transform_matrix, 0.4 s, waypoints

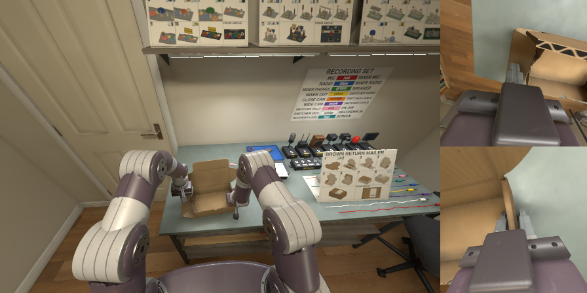R 495 -116 25, 58 4 -82, 8 -100 0, 26. L 458 148 87, -1 6 -100, 9 -99 -6, 0. Base. Head -5 40. Camera 27 -6 796, 77 -7 -64, -8 -100 0
right matrix: 0.814 0.076 0.576 0.495 0.063 -0.997 0.043 -0.116 0.578 0.001 -0.816 0.025; gripper: 0.026
left matrix: 0.996 0.087 -0.012 0.458 0.088 -0.995 0.057 0.148 -0.007 -0.058 -0.998 0.087; gripper: 0.000
base: 0.000 0.000 0.000
head: -0.085 0.692

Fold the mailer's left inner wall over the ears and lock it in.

right matrix: 0.807 0.078 0.586 0.494 0.065 -0.997 0.044 -0.117 0.588 0.002 -0.809 0.019
left matrix: 0.996 0.088 -0.001 0.462 0.088 -0.996 0.001 0.111 -0.001 -0.001 -1.000 0.100; gripper: 0.040
